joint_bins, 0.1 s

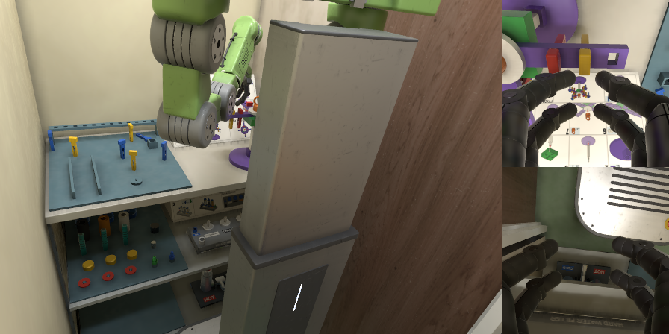R joints -4 -12 -11 85 155 88 58, 215 -186 610, -21 0 -98, -17 99 3, 50, tips 18 -33 147, 18 33 147, -18 33 147, -18 -33 147. L joints -42 1 76 47 109 148 64, 482 -100 1096, 26 0 -96, 3 100 1, 18, tips 19 17 147, 18 -17 146, -18 -16 146, -18 16 146. Torso joints 779. Base. Camera -535 403 1469, 74 -46 -49, -46 -88 13

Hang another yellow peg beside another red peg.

128 128 128 128 128 128 128 101 128 128 128 128 128 128 128 128 128 128 128 128 129 127 130 128 128 129 126 51 128 132 128 128 124 128 128 124 128 128 132 128 128 128 128 128
